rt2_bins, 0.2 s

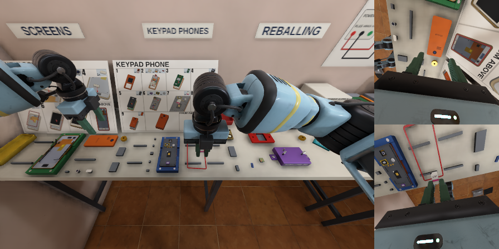R 434 -48 934, -1 -1 -100, -1 -100 1, 14. L 546 337 951, 1 -1 -100, 100 0 1, 61. Base. Head 0 44. Camera 210 0 1275, 72 0 -70, 0 -100 0

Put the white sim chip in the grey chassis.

0 133 165 128 129 127 130 228 128 128 128 128 128 128 113 128 128 128 128 128
